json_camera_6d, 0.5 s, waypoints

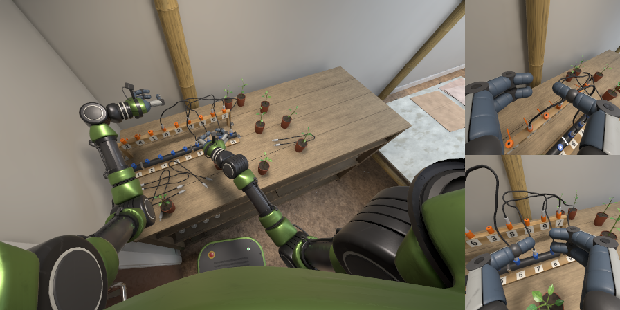R -87 -106 794, -12 -69 71, 99 -13 4, 21, tips 0 -20 129, 12 18 130, -12 18 130. L -324 -250 734, 24 -63 74, 97 22 -12, 28, tips 0 23 129, 12 -22 131, -12 -22 130. Base. Camera 1708, 0 -51 -86
{"right": {"position": [-0.087, -0.106, 0.794], "rotation": [-0.062, -0.709, -0.703, 0.991, -0.128, 0.042], "gripper": 0.021, "thumb": [0.000, -0.020, 0.129], "index": [0.012, 0.018, 0.130], "middle": [-0.012, 0.018, 0.130]}, "left": {"position": [-0.324, -0.250, 0.734], "rotation": [0.082, -0.743, -0.665, 0.968, 0.219, -0.125], "gripper": 0.028, "thumb": [0.000, 0.023, 0.129], "index": [0.012, -0.022, 0.131], "middle": [-0.012, -0.022, 0.130]}, "base": [0.000, 0.000, 0.000]}

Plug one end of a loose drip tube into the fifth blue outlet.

{"right": {"position": [0.065, -0.121, 0.832], "rotation": [0.316, -0.890, -0.329, 0.944, 0.329, 0.017], "gripper": 0.020, "thumb": [0.000, -0.020, 0.129], "index": [0.012, 0.018, 0.130], "middle": [-0.012, 0.018, 0.131]}, "left": {"position": [-0.324, -0.250, 0.734], "rotation": [0.082, -0.743, -0.664, 0.968, 0.218, -0.124], "gripper": 0.028, "thumb": [0.000, 0.024, 0.129], "index": [0.012, -0.022, 0.131], "middle": [-0.012, -0.022, 0.131]}, "base": [0.000, 0.000, 0.001]}
